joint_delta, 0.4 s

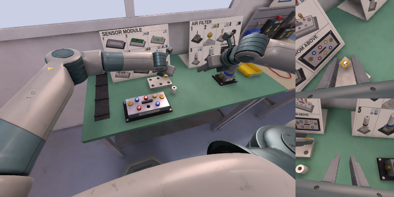R joints 70 89 -66 137 -119 72 59, 516 -461 982, 60 -7 -79, -12 -99 -1, 28. L joints 87 -7 -99 85 -128 57 62, 634 -301 894, 47 -45 -76, -69 -72 0, 36. Torso joints 655. Camera 126 -24 1372, 57 -16 -80, -28 -96 0

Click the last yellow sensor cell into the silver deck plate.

L495500497498495498501464
